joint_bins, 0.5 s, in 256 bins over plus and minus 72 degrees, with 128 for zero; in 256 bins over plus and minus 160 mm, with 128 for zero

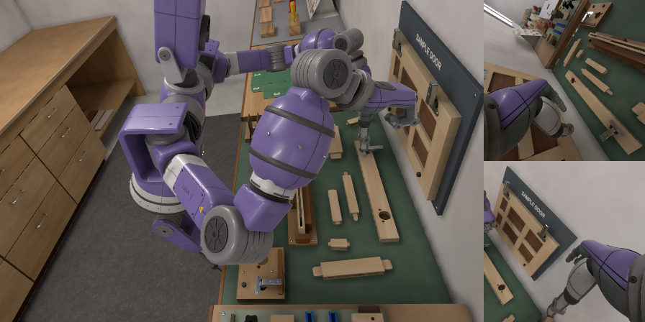R joints 105 58 -41 105 77 -90 18, 518 -253 490, 20 1 -98, 91 36 19, 65, tips 15 -8 124, 16 100 125, 6 44 75, -10 40 66. L joints 86 39 -51 90 78 -80 -59, 572 148 258, 38 18 -91, 2 98 20, 16, tips 15 -25 124, 15 -69 125, 7 -44 74, -10 -40 66. Torso joints 470. Base. Camera 352 -750 908, -18 72 -67, 98 8 -19

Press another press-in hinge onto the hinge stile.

85 179 139 164 157 175 101 82 128 142 128 128 114 128 128 128 128 128 128 128 128 128 128 128 128 128 128 43 128 128 128 128 128 128 128 128 128 128 128 128 128 128 128 128
